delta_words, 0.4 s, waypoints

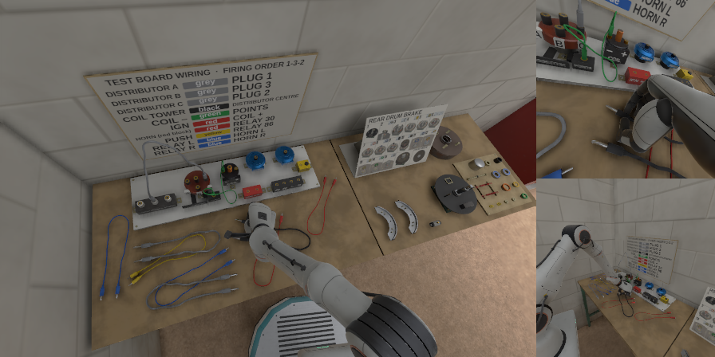R 27 992 270, -20 98 -1, 17 4 98, 0, tips 25 50 154, 26 81 155, 9 62 102, -14 57 92, -30 56 82. Base. Camera 989, 10 89 44, 99 -11 0

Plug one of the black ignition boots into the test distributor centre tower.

R down 1 tipaway 0 close 1t501511496i501490496m500500493r500501494l501502495 B500500500
